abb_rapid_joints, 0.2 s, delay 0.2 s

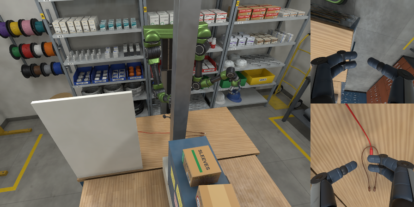R joints -13 17 103 -18 -85 -157, 593 -135 106, -2 -2 -100, -97 24 1, 21, tips 0 -20 129, 12 19 130, -12 19 130. L joints 50 -4 137 -23 -96 -135, 304 521 152, 22 4 -97, -17 98 0, 22, tips 0 20 130, 12 -19 131, -12 -19 130. Torso joints 679. Base. Camera 1509 -368 1113, -78 8 -63, 13 99 -3
T_ROB_R: MoveAbsJ [-13.4,16.6,103.3,-17.9,-84.6,-157.2], vmax, fine, tool0;
T_ROB_R: g_MoveTo 21.5;
T_ROB_R: Set_thumb [0.0,-19.6,129.4];
T_ROB_R: Set_index [11.5,19.0,130.3];
T_ROB_R: Set_middle [-11.5,19.0,130.4];
T_ROB_L: MoveAbsJ [50.1,-4.0,136.9,-22.5,-96.2,-135.3], vmax, fine, tool0;
T_ROB_L: g_MoveTo 21.6;
T_ROB_L: Set_thumb [0.0,19.7,129.6];
T_ROB_L: Set_index [11.5,-18.8,130.8];
T_ROB_L: Set_middle [-11.5,-19.1,130.3];
Set_torso [679.2];
Set_base [0.0,0.0,0.0];

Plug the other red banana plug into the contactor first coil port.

T_ROB_R: MoveAbsJ [-18.6,19.2,93.7,-13.4,-76.2,-160.0], vmax, fine, tool0;
T_ROB_R: g_MoveTo 21.6;
T_ROB_R: Set_index [11.5,19.3,130.5];
T_ROB_R: Set_middle [-11.5,19.2,130.4];
T_ROB_L: MoveAbsJ [50.2,-4.0,137.0,-22.5,-96.2,-135.3], vmax, fine, tool0;
T_ROB_L: Set_thumb [0.0,19.5,129.5];
T_ROB_L: Set_index [11.5,-19.5,130.3];
T_ROB_L: Set_middle [-11.5,-19.8,130.2];
Set_base [0.1,0.0,0.0];
